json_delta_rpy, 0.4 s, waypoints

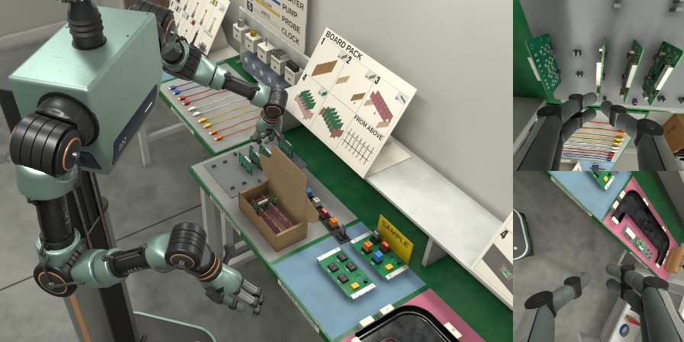R 440 -215 291, 47 15 -87, 89 -8 46, 20, tips 0 -19 145, 12 18 146, -12 18 146. L 259 604 81, -25 29 -92, -68 -73 -4, 4, tips 0 11 145, 12 -10 147, -12 -10 146. Base. Camera 656 -916 1341, -20 72 -67, 96 26 0

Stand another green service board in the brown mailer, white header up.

{"right": {"position": {"x": -0.7, "y": -0.2, "z": 0.2}, "rotation": {"roll": 0.1, "pitch": -0.1, "yaw": 0.0}, "thumb": {"thumb_x": 0.0, "thumb_y": -0.4, "thumb_z": -0.1}, "index": {"index_x": 0.0, "index_y": 0.4, "index_z": 0.0}, "middle": {"middle_x": 0.0, "middle_y": 0.4, "middle_z": 0.0}}, "left": {"position": {"x": -0.7, "y": -0.1, "z": -5.6}, "rotation": {"roll": 0.2, "pitch": -0.1, "yaw": -0.3}, "grip": 0.08, "thumb": {"thumb_x": 0.0, "thumb_y": 4.0, "thumb_z": 0.0}, "index": {"index_x": 0.0, "index_y": -4.0, "index_z": 0.0}, "middle": {"middle_x": 0.0, "middle_y": -4.0, "middle_z": 0.0}}, "base": {"forward": 0.0, "left": -0.1, "turn_left": 0.0}}
